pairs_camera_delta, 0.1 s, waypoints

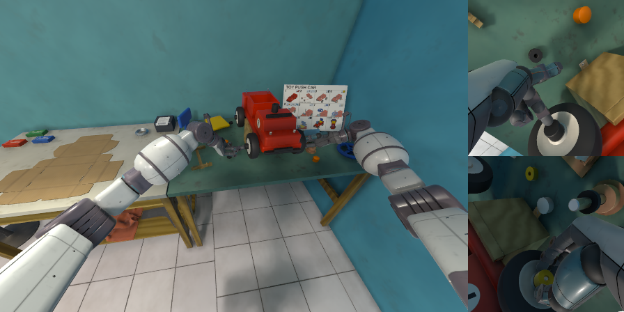R 372 -81 833, -99 10 -13, -10 31 94, 19, tips 22 38 153, 34 79 155, 9 78 154. L 41 -44 793, 96 2 29, 25 -57 -78, 0, tips 81 -108 104, 25 -66 155, 8 -54 93. Base. Head -9 41. Camera 1413, 0 -75 -66

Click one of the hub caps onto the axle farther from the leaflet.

R: position x=-1 y=+0 z=-1 rotation rx=-0.4 ry=+0.1 rz=-0.4 grip=-14 thumb thumb_x=+2 thumb_y=+17 thumb_z=-5 index index_x=-1 index_y=-8 index_z=-2 middle middle_x=+0 middle_y=-7 middle_z=-3 | L: position x=-6 y=+0 z=-3 rotation rx=+0.4 ry=+0.4 rz=+0.5 thumb thumb_x=-47 thumb_y=+57 thumb_z=-8 index index_x=+1 index_y=+11 index_z=-4 middle middle_x=+0 middle_y=-1 middle_z=+0 | base forward=+0 left=+0 turn_left=+0.0 | head pan=-0.1 tilt=-0.1
